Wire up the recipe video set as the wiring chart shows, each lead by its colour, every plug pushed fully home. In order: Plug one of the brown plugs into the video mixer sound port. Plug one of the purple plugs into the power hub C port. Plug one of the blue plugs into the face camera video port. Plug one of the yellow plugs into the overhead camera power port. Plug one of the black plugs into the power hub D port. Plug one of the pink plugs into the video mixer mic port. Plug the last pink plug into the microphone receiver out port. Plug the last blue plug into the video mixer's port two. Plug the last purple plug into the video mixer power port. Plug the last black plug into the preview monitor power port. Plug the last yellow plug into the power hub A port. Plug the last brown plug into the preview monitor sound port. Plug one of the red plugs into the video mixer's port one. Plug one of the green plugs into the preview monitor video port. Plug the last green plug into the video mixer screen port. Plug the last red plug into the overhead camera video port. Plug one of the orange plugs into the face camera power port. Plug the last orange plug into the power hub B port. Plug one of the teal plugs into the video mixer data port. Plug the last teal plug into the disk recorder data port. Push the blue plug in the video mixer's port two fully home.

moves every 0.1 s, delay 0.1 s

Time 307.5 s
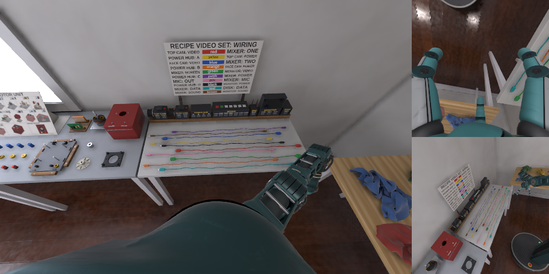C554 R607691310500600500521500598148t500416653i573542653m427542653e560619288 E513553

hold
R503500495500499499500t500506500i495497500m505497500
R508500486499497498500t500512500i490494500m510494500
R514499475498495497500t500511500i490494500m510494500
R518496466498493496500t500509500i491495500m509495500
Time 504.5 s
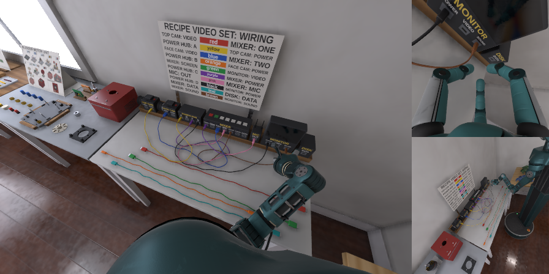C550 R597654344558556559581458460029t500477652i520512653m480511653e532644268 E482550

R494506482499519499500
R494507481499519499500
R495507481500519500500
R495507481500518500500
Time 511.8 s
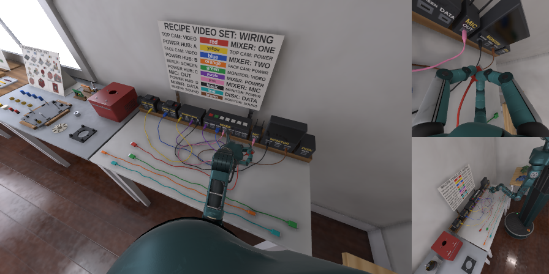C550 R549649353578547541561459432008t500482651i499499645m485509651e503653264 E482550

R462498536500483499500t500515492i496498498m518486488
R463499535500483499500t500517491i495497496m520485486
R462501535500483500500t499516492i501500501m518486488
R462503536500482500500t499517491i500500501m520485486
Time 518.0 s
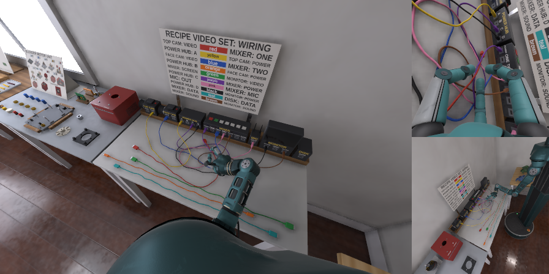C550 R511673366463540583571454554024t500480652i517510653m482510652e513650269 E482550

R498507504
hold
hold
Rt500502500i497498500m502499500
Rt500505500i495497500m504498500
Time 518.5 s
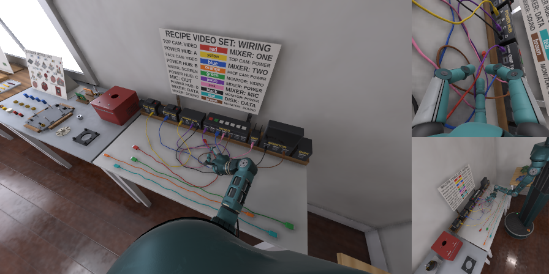C550 R510676368463540583571454554024t500480652i517510653m482510652e513650271 E482550

hold
Rt500505500i495497500m504498500
Rt500505500i495497500m504498500
Rt500505500m504498500
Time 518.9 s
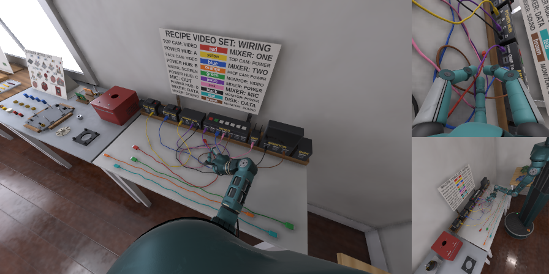C550 R510676368463541583571454554014t500485652i512507653m486508652e513650271 E482550

Rm504498500
Rt500502499i496498498m502499499
Rt500505498i492495496m507496497
Rt500501500i498499499m501499499
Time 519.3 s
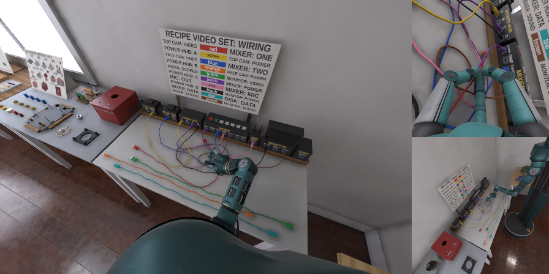C550 R510676368463541583571454554004t500490652i508505653m490506652e513650271 E482550

Rt500504498i495497497m505497497
Rt500499501i502501501m500500501
hold
R500497500i502501501
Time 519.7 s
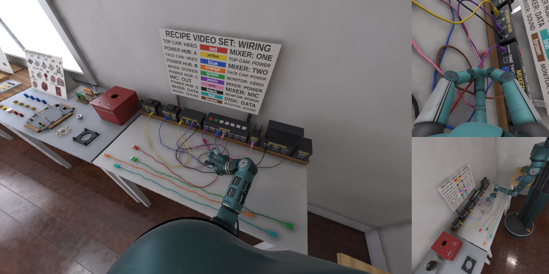C550 R510676368463541583571454554001t500491652i506504652m492505651e513650271 E482550

R500493500
R501487500
R502483500
R502485500
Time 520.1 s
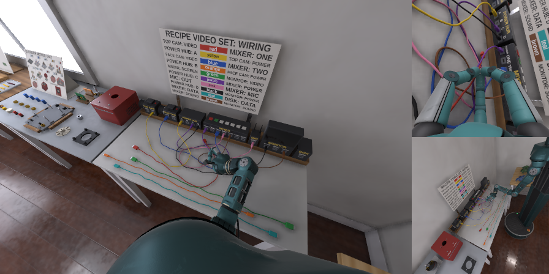C550 R510673368463541583571454554003t500490653i508505653m492505652e513650271 E482550

R502489500
hold
hold
hold
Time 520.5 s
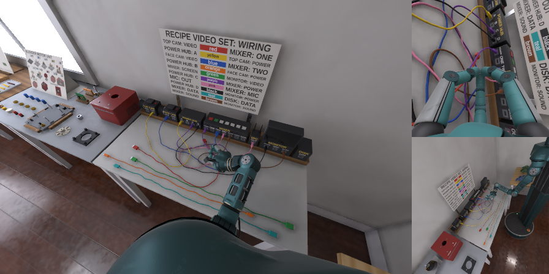C550 R511668368463541583571454554003t500490653i508505653m492505652e514649272 E482550

R503504495t500495500i505503500m495503500
R506509490499500500500t500492500i507504500m493504500
R507514489
R506517490
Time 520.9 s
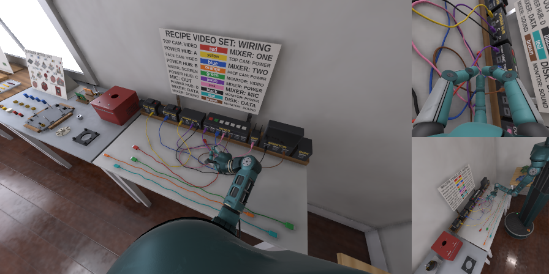C550 R512670365463541583571455554011t500486653i512507652m488507652e514650270 E482550

R505519492
R503518494
R502514497
R500511500
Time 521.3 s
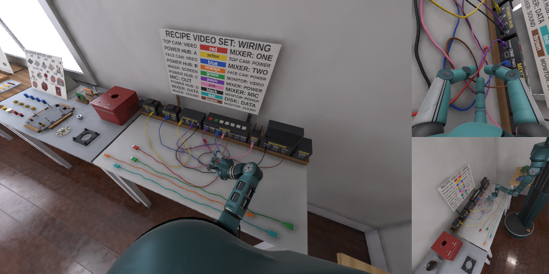C550 R514678362463541583571455554019t500482653i515509653m485509652e513651268 E482550

R500506501
R500502501
hold
hold
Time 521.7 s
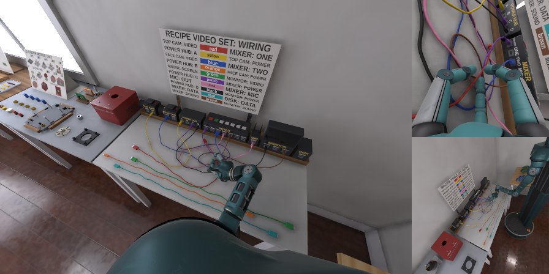C550 R514681362463541583571455554019t500482653i515509653m485509652e513651268 E482550

Rt500503500i497498500m502499500
Rt500506500i495497500m504498500
hold
Rt500505500i496497500m504498500
Rt500501499i498499499m501500499
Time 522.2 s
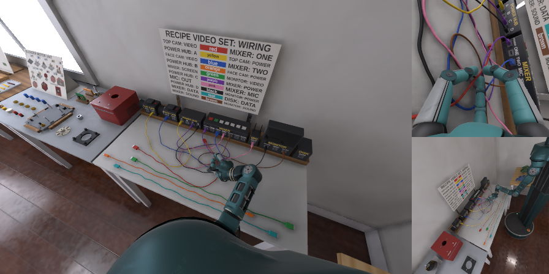C550 R514681362463541583571455554010t500487653i511507653m488507652e513651268 E482550

Rt500505498i494497497m505497498
Rt500501500i499499500m502499500
Rt500502499i497499499m502499499
Rt500506497i493496496m507496496
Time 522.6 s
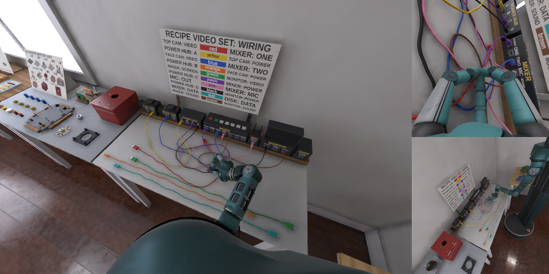C550 R514681362463541583571455554003t500490652i507504651m490506652e513651268 E482550

Rt500511494i488493492m512493492
Ri488493493m512493493
R500497499i490494494
R500493499
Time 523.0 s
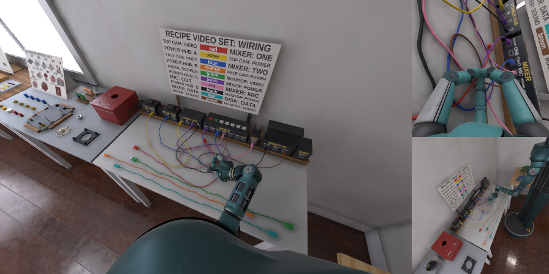C550 R514681362463541583571455554000t500492651i504502650m492504650e513651268 E482550

R501488501
R502484502
R502483502
R501486502
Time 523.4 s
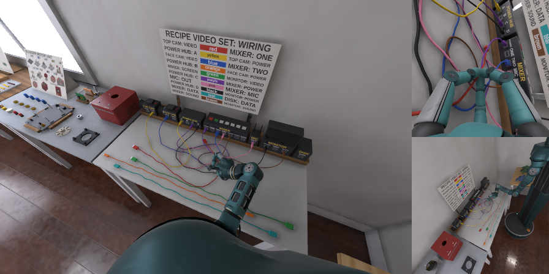C550 R515676362463541583571455554000t500492651i504502650m492504651e514650268 E482550

R500491502
hold
R500499500
hold
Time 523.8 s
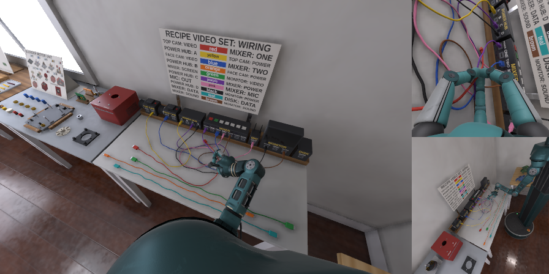C550 R515672363463541583571455554000t500492651i504502650m492504651e514650269 E482550

hold
hold
R500495501501500500500
R500489503
R499483503502502501500
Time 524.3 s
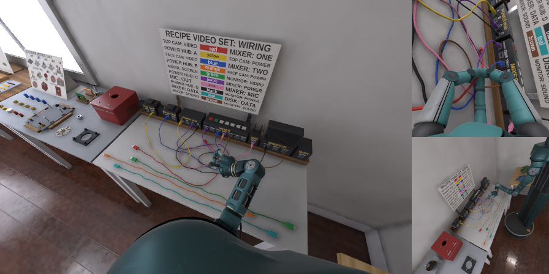C550 R515671363463541583571455554000t500492651i504502650m492504651e514650269 E482550

R498478503504504502500
R498475503505506502500
R498472502505506502500
R499471501504507501500
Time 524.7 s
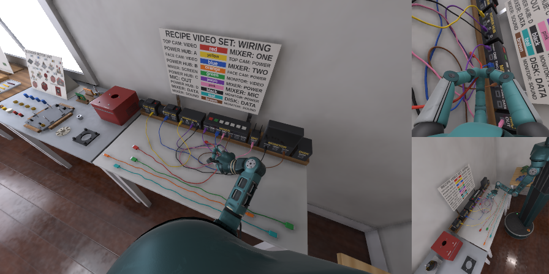C550 R515662365467536587575454548000t500492651i504502650m492504651e514650268 E482550

R499471500505507501500
R499472499505507502500
R499472497505507502500
R499474496505507501500
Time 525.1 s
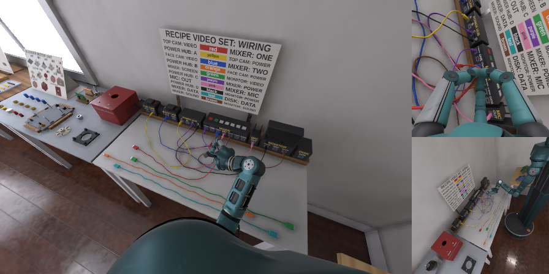C550 R514650365475530592580453537000t500492651i504502650m492504651e512651266 E482550

R500478495505506501500
R501484495504505501500
R501490496503503500500
R501495498
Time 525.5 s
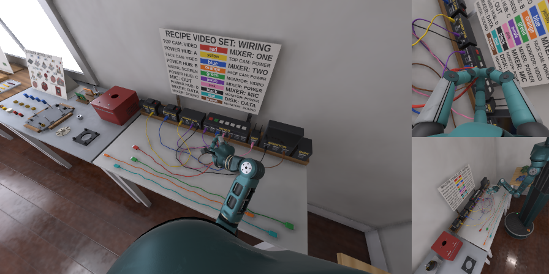C550 R515640363484524596584452526000t500492651i504502650m492504650e510652264 E482550

R500498500
hold
hold
hold
